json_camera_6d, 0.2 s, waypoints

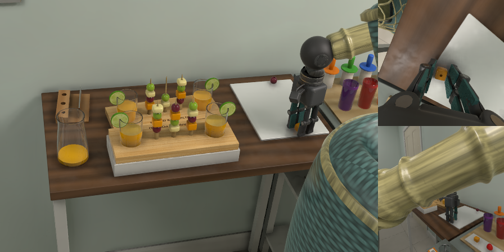R 316 -4 1603, -7 80 59, -52 -53 67, 32. Base. Camera 955, 7 -80 -59
{"arm": {"position": [0.316, -0.004, 1.603], "rotation": [-0.854, 0.259, -0.451, -0.516, -0.535, 0.670], "gripper": 0.032}, "base": [0.000, 0.000, 0.000]}

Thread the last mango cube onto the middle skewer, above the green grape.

{"arm": {"position": [0.317, -0.003, 1.603], "rotation": [-0.855, 0.258, -0.450, -0.514, -0.536, 0.670], "gripper": 0.032}, "base": [0.000, 0.000, 0.000]}
